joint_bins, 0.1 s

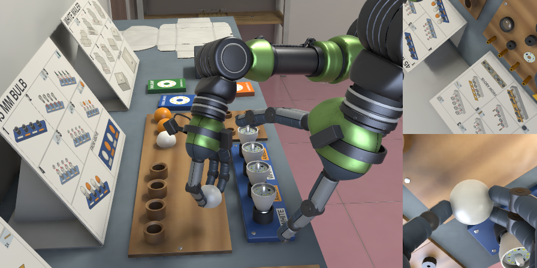R joints -24 15 85 23 -70 141, 552 26 73, -2 -3 -100, -49 -87 4, 34, tips 0 -25 144, 12 26 146, -12 25 146. L joints 16 -5 135 0 -110 -70, 483 249 247, 62 -45 -65, -23 69 -69, 126, tips 0 75 145, 12 -74 147, -12 -74 147. Torso joints 694. Base. Camera 574 780 581, -1 -89 -46, -100 3 -2

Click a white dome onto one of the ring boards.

124 120 145 126 119 133 37 128 128 128 128 128 128 128 128 128 128 128 128 128 128 128 255 128 128 128 128 128 128 128 128 128 128 128 128 128
